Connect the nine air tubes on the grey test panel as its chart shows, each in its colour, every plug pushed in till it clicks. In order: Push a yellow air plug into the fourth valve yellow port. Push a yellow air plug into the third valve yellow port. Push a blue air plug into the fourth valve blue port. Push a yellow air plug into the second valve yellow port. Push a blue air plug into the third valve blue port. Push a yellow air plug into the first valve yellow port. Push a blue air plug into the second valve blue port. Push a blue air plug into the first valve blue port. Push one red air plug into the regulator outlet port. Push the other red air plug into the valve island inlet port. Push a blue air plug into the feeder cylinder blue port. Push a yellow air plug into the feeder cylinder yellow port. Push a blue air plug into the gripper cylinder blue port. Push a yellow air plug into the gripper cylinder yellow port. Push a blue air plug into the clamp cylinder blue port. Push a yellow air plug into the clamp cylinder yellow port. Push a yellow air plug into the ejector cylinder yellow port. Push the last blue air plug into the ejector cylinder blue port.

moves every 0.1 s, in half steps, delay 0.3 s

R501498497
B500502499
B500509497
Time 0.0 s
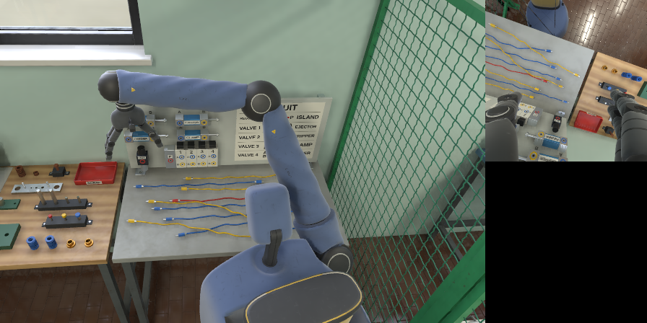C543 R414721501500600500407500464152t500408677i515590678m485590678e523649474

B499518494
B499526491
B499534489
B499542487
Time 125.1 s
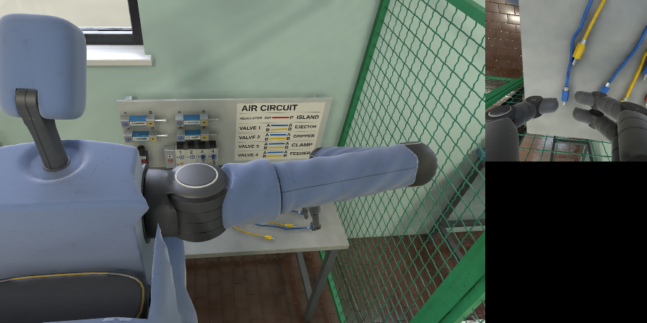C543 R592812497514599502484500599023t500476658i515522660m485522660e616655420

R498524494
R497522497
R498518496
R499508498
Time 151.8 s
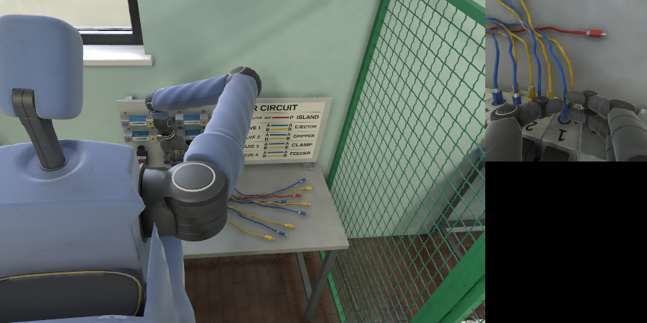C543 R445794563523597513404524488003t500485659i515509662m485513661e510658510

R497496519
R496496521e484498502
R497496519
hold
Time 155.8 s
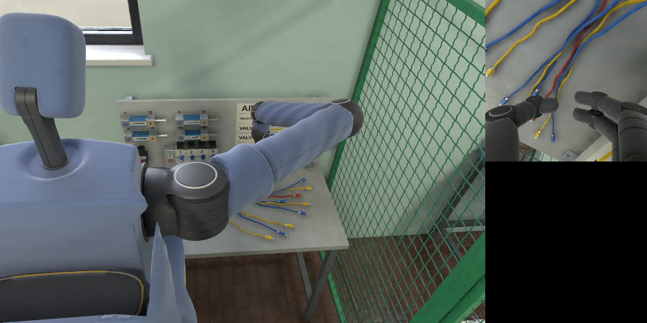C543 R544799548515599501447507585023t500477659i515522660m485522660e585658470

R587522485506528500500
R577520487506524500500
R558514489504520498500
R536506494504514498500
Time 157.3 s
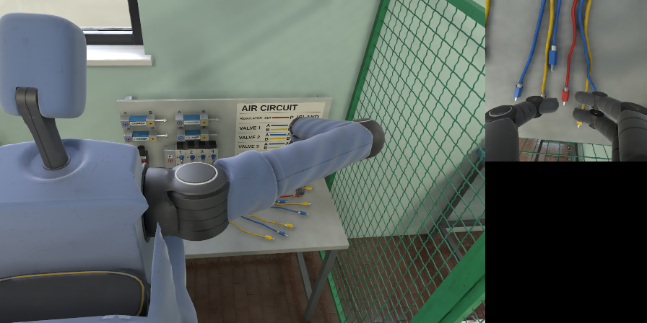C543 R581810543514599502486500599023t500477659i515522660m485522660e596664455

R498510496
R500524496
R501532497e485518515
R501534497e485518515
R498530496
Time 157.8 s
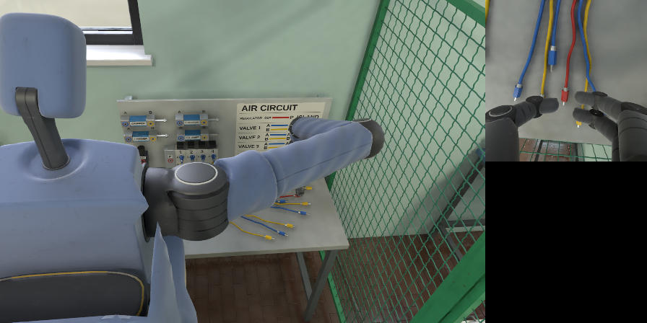C543 R581811543514599502486500599023t500477659i515522660m485522660e596664456

R498524496
R499520498
R498518496
R498510496
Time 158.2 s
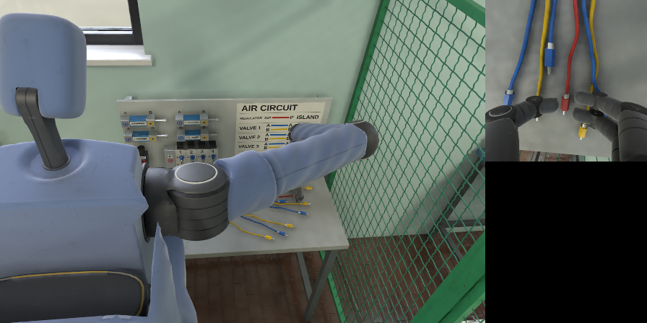C543 R581819543514599501486501599023t500477659i515522660m485522660e594668458

Ri500500502
hold
Ri500501503
hold
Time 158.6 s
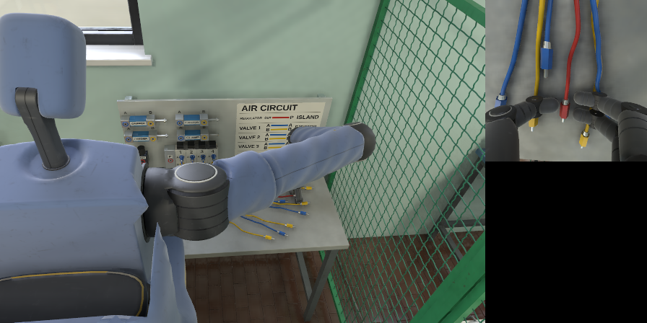C543 R581823544514599502486500599022t500477659i515521658m485522660e593670459

Rt500505500i500497502m500495500
R498500494
Rm500495500
R498500494t500503500i500496501m500495500
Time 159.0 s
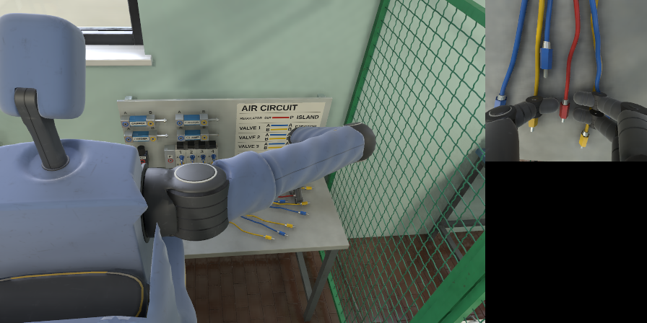C543 R581823544513599502486500599022t500477658i515521658m485522660e593670458

Rt500503500m500495500
Rt500503500i500496501m500495500
Rt500499500i500496501m500500501
Ri500496501m500501500
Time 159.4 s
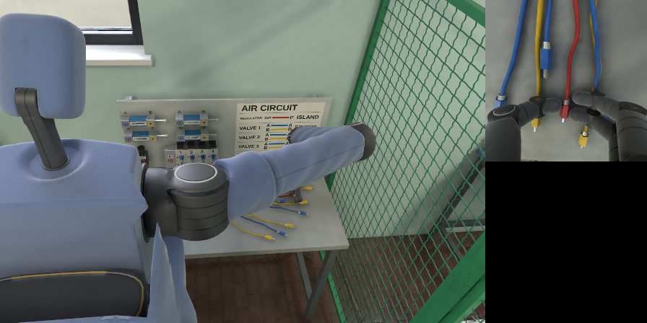C543 R581822544513599502486500599013t500482659i515519659m485516660e593670458

Ri500496501
Ri500496501
Ri500496501
Ri500495501
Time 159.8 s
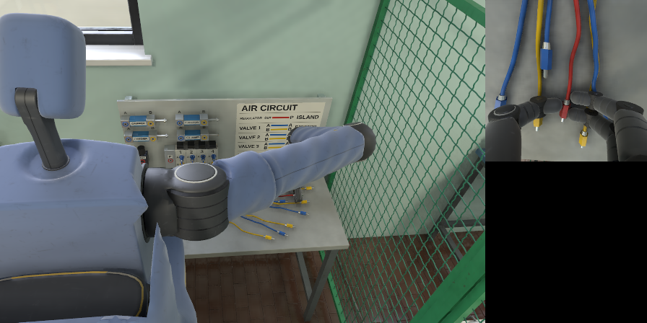C543 R581822544513599502486500599010t500482659i515515659m485514661e593670458

hold
Ri500495501
Ri500495500
Ri500495500
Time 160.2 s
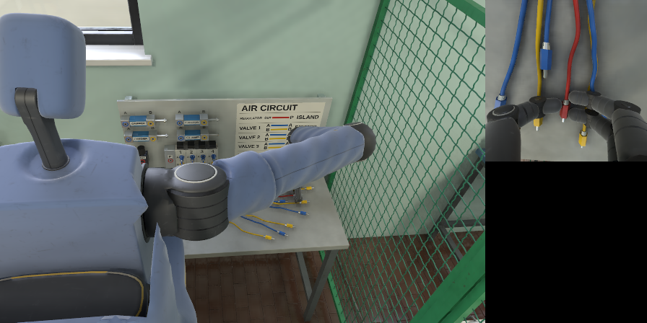C543 R581822544513599502486500599010t500481659i515513660m485515660e593670458

R501502493t500504498i500498499m500497499
Ri500498499
hold
hold
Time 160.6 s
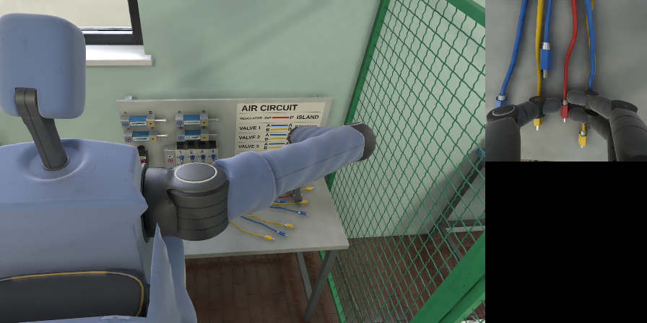C543 R581822544513599502486499599009t500481659i515510660m485515660e593670458

R500490496t500503499
R500472496
R498448496500498500500t500503499m500497499
R497428497i500496498e513468490
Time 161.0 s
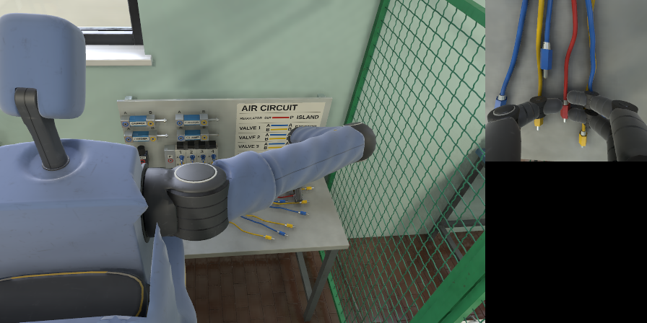C543 R581822544513599502486500599007t500483658i515510660m485514660e593670458

R495420498500496500500t500504498m500496498e512464493
R494418500499492498500t500505498i500495498e510466494
R493412503499486498500m500495498
R491402504499480498500t500506497
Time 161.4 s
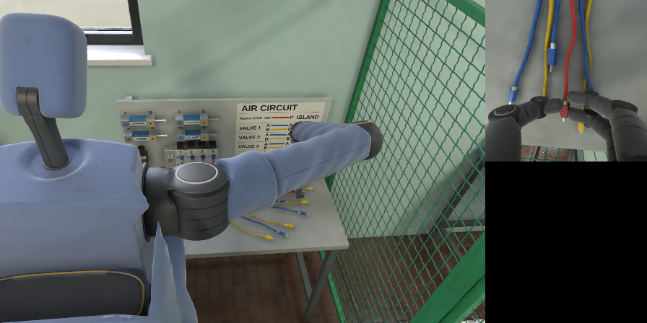C543 R581813543513599503485499599006t500483658i515510660m485513660e596664455

R489398505499474498500i500494497m500494497
R487396505499470498500t500507497e511460489
R483394507498468496500m500493497
R483392507498468496500t500508496i500493496
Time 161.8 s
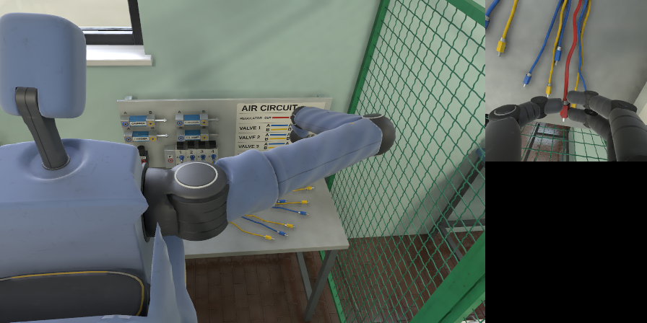C543 R580793544514599505474499597005t500484658i515510660m485513660e601655450

R485392506499468498500t500508496m500492496
R486394508501468497500t500509495i500492496
R486394508501468497500e507468486
R483394507501468497500e503466492
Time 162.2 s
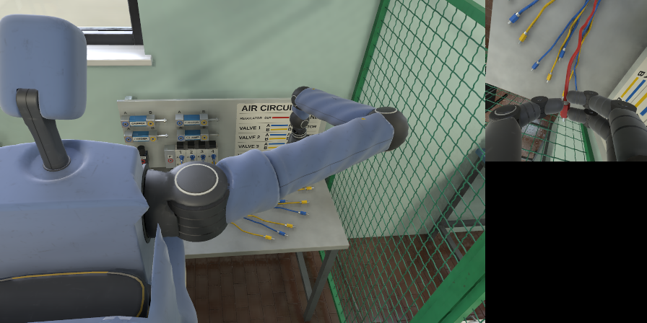C543 R577770546515599509452500587004t500484658i515510660m485513661e605646445

R483394507499468498500t500511494i500491495m500491495e503472492
R485394506499468498500e504476490
R485394506501468497500e501472493
R485394506501468497500t500512493i500490494m500489494e501472493
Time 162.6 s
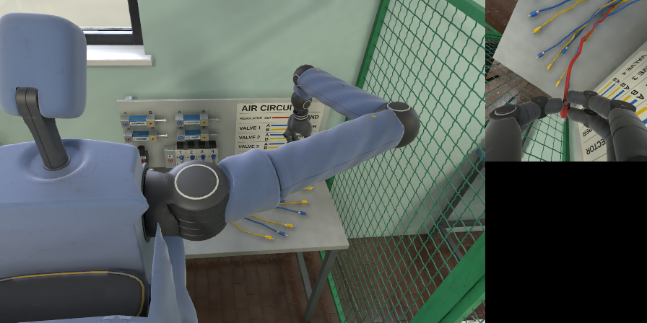C543 R574747548514598514431499573004t500484658i515509661m485513661e607639441

R485402506502472499500e501474493
R487412505502474499500e500464494
R489420505499476498500t500513493i500489494m500488494e497458497
R489418505501476497500e493450499
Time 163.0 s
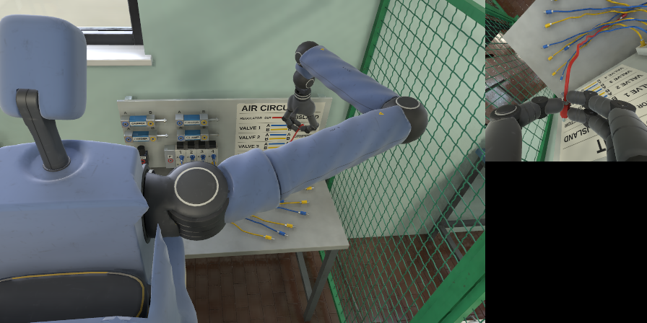C543 R572724549511598519415500553004t500485659i515509661m485513661e609633437

R487416505502476499500t500514492i500488493m500487493e493446494
R486410504502474499500t500515491i500487493e493450494
R486404504502472499500t500514491i500488493e491444493
R478404500502470499500t500516490i500487492m500486492e489442494
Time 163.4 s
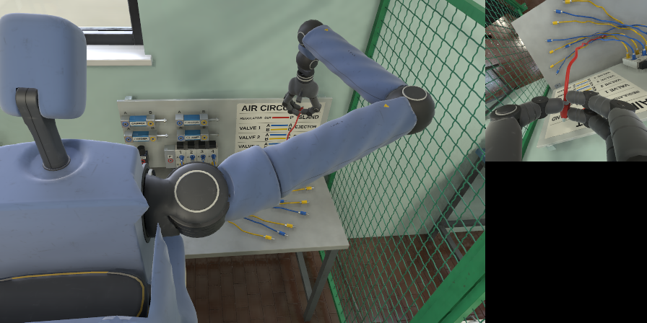C543 R569706551508597522406500535003t500485659i515509661m485513661e608623436

R459408491502470499500i500486492m500485492e488444492
R440422480502472499500i500486491e490452491
R421446466500476500500t500517489m500484491e493470494
R409470458500482500500t500518489i500485491e494476496
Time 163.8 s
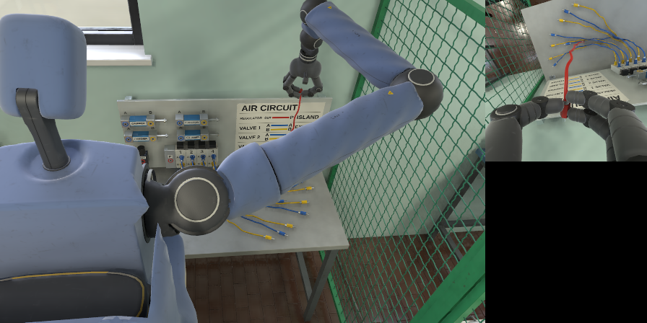C543 R566686552503597525401500514003t500485659i515508661m485513661e607610433

R405488455500486500500e491470495
R404496451501488502500t500519488m500483491e492476497
R403498449499490503500t500519487i500484490m500483490e494488502
R406500451499490503500e491492510
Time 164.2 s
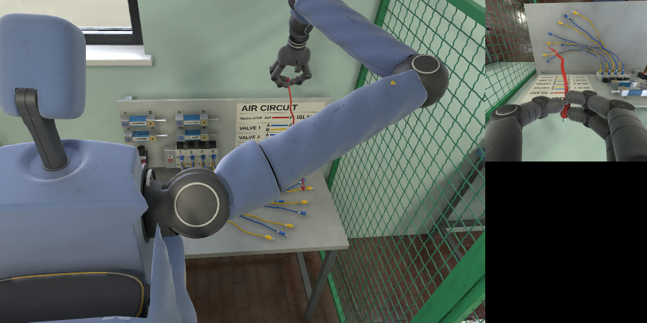C543 R550674546499596527400501495003t500485659i515508661m485513661e605601431

R404500451499490503500e490490513
R402498452501490502500e487488516
R402498452501490502500e484486518
R401500450499490503500e481484521
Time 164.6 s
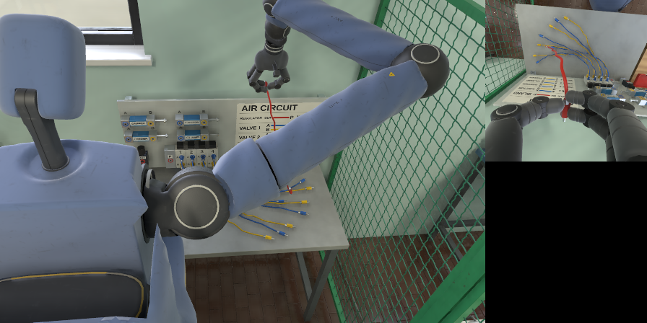C543 R529673535497596527401501487002t500485659i515508661m485513661e602596432

R404498451499488503500e479482522
R404498451499488503500e475478523
R402500452499490503500e472478527
R402500452501490502500e467476531
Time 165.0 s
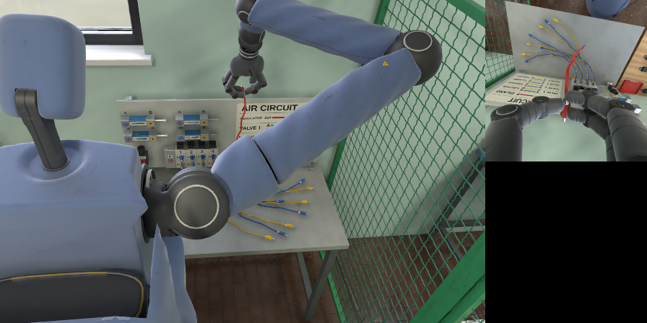C543 R508674525495596528402501480002t500485659i515508661m485513661e597590436

R402500452501490502500e466476532
R404498451499490503500e462474533
R404498451499488503500e458474535
R404498451499488503500e452472535
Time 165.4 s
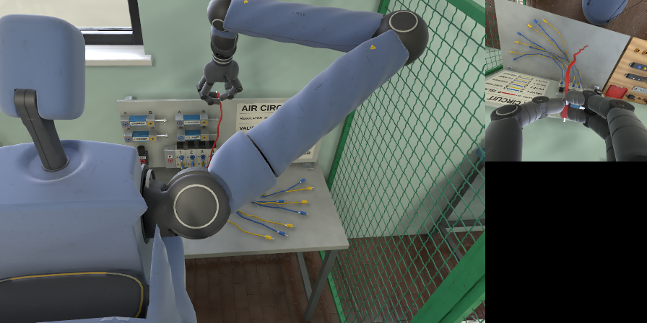C543 R487674514493596528404501471002t500485659i515508661m485513661e589582443

R401500450499490503500e446472538
R404500451499490503500e444474538
R410498455499490503500e447478535
R424498463499492503500e454484530
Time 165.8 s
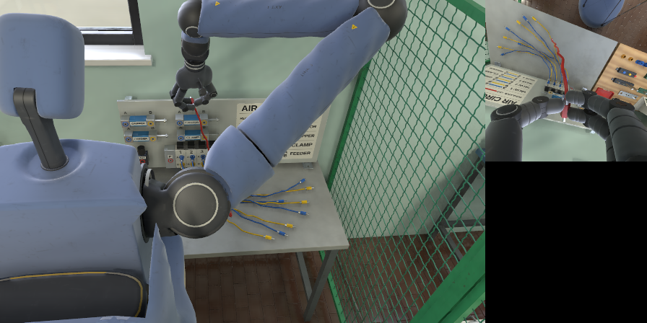C543 R467674504490596528407501463002t500485659i515508661m485513661e576572451

R443500472501494502500e470490521
R464498480e486500512
R482498488499498503500t500517489i500486491m500484491e502506504
Rt500515491i500488493m500486493
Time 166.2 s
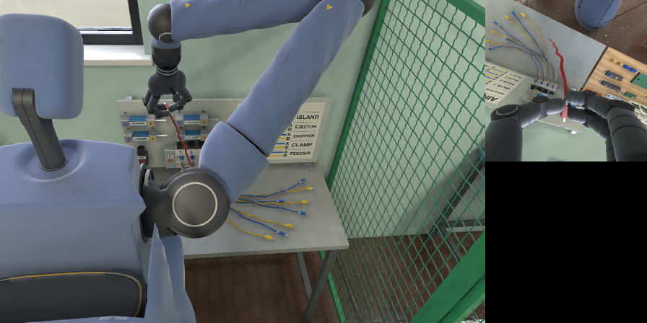C543 R448674494489596527410501457002t500485659i515508661m485513661e561564459

hold
hold
hold
hold
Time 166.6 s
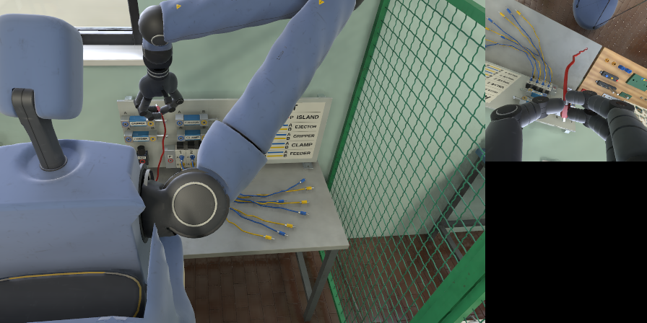C543 R444674492487595527410500456002t500485659i515508661m485513661e558563460

R495498498
hold
hold
hold
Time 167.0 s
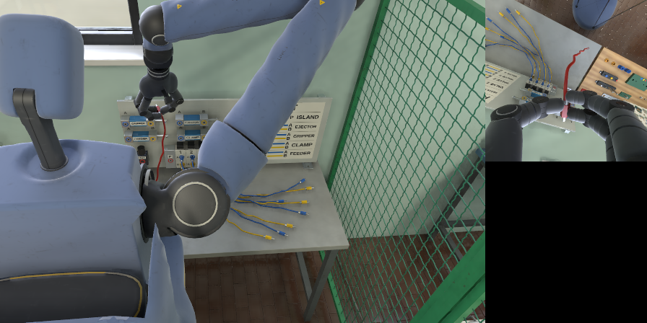C543 R444674492487595527410500456003t500485659i515508661m485513661e558563460

R489512505
R478530516499502498500
R466548532497506499500
R456562544497508499500e452530561
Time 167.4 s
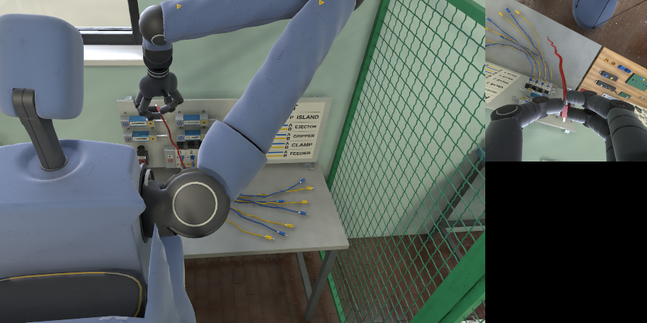C543 R443674492487595527410500456003t500485659i515508661m485513661e558563461

R453572548497506499500t500516490i500486492m500485492e442534563
R453574548497506499500t500518489i500485491m500484491e442540563
R455578547499508498500t500519487i500484489m500483490e443548565
R456582544500508500500t500520486i500483488m500482489e444554563
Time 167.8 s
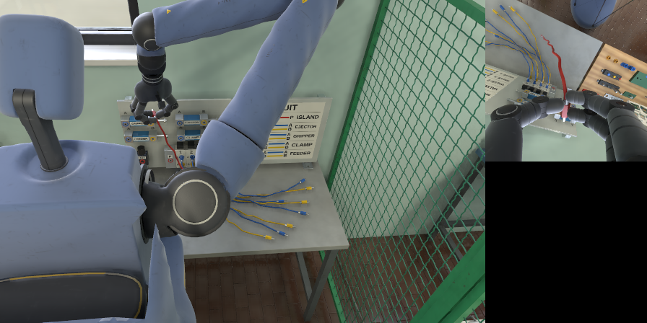C543 R437685499489596525409500459003t500485659i515508661m485513661e547567472

R457584542498508501500e446558557
R459584541498508501500i500483489e446560553
R460588540500508500500
R464588539500506500500
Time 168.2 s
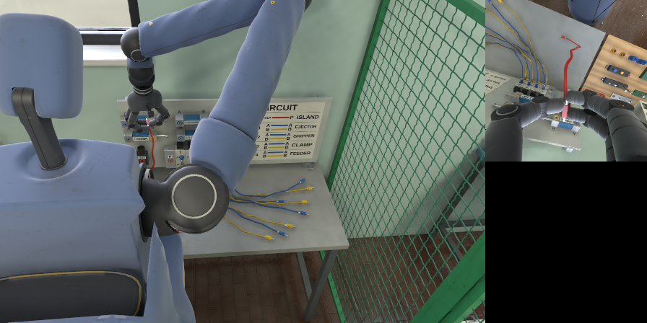C543 R427704510492597523407500464002t500485659i515508661m485513661e532576486

R464592534497506499500e456570544
R467592531497508499500e452568540
R469594530500508500500e456572536
R471598529500508500500e460578534
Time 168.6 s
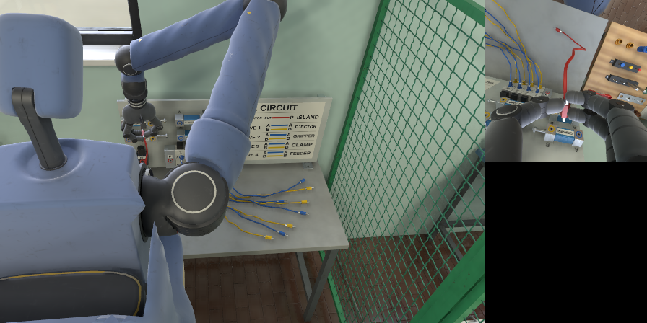C543 R418724520494598521405500469002t500486659i515508662m485513661e519590497

R473598524498506501500e463580531
R475598523498506501500e461582527
R477600523498508501500e460580523
R477600523498508501500e463582520
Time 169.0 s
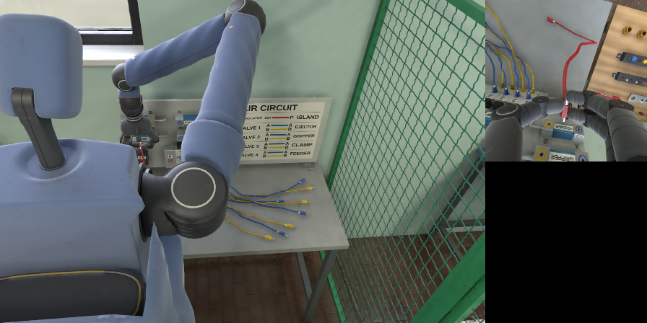C543 R411746527496598518403501475002t500486659i515508662m485513661e507605505

R477598523500506500500e466582516
R477600523500506500500e462582514
R478596524498506501500e465582510
R480592526498506501500
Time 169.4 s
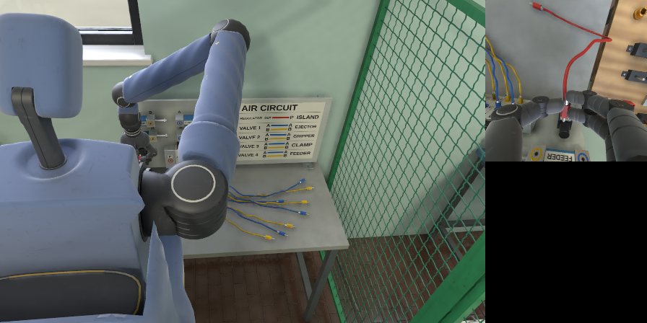C543 R406769533497599515402500480002t500486659i515508662m485513661e497622510

R485574537
R489552546
R492526544e502558499
R496508536
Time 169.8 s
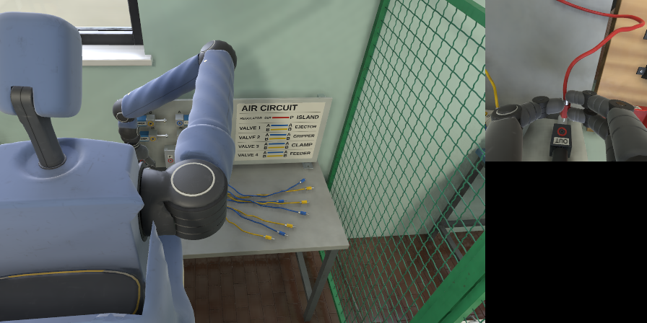C543 R402791539499599513401500485002t500486659i515508662m485513661e488640513

R500498520t500519487i500484489m500483490
R498496505t500516490i500487491m500485492
Rt500515491i500487492m500486493
hold
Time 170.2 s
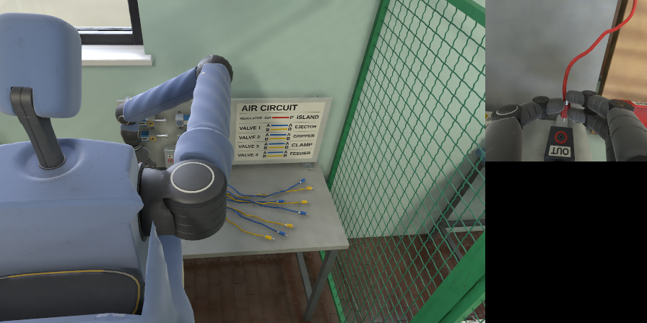C543 R400799548498599513401500485002t500486659i515508662m485513661e486650513

Rm500486492
hold
hold
R502496499
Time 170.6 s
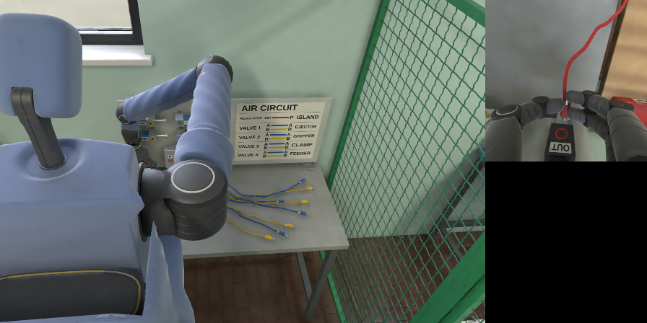C543 R400799549498599513401500485002t500485660i515508662m485512661e486650513

hold
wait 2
R496498512502502499500
R494498528
R493496531503502501500
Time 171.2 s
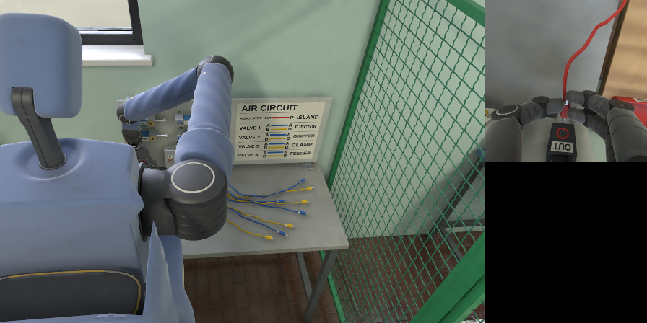C543 R401799549498599514401500485002t500485660i515508662m485512661e487650513

R496496528
R498496522502500499500
R498496516
R498496510t500516490i500486491m500485492
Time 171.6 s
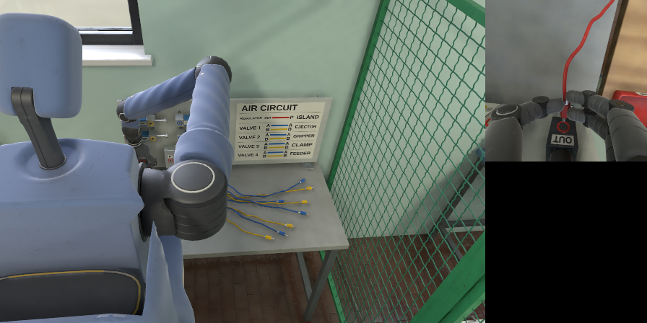C543 R400799554498599515401500486002t500485660i515508662m485512661e485651513

Rt500518488i500484489m500484490
Rt500519487i500483488m500482489
Rt500520486i500482488
R500496504
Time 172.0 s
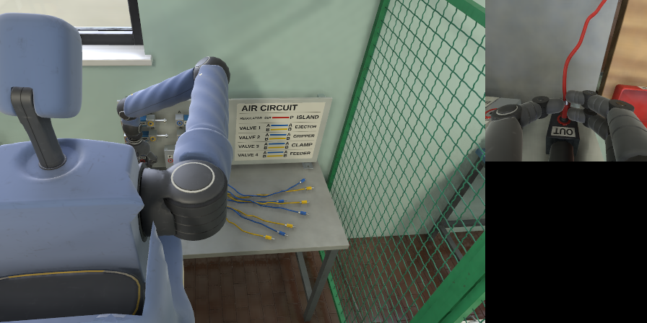C543 R399799558498599515401500486002t500485659i515508662m485513662e484652513

R500496511
R499496518
R498496520e487500499
R498496522
R500496520
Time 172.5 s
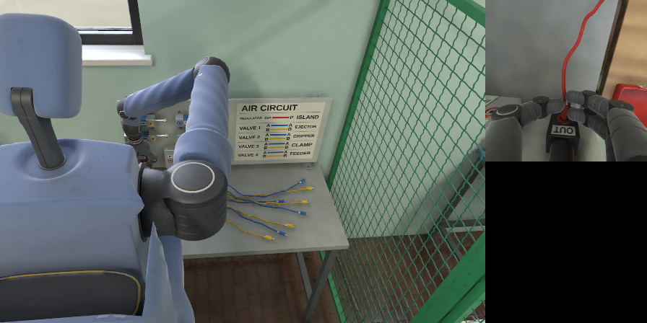C543 R399799559498599515401500486002t500486659i515508662m485513662e484652513

hold
hold
R500496506t500518488i500485489m500484490
R501496497t500508494i500496494m500494495
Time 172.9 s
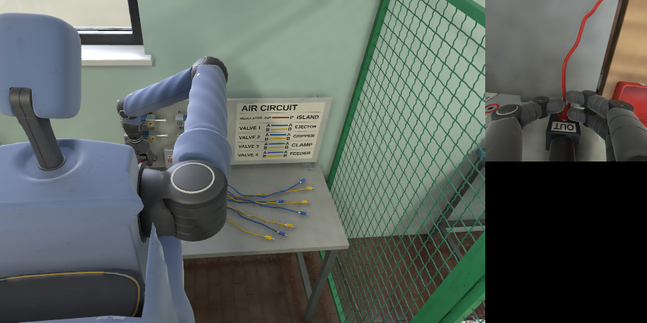C543 R399799560498599515401500486002t500486659i515508662m485513661e482651513

Rt500495500i500509498m500505498
Rt500491501i500513498m500509499
R498494496t500490502i500511498m500509500
Rt500494500
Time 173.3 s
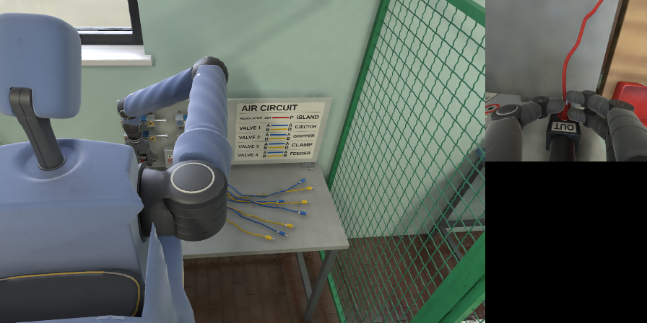C543 R399799560498599515401500486003t500486659i515509662m485513661e483651513

Rt500498499i500502500m500502500
Rt500500499
R498496496
R499482487
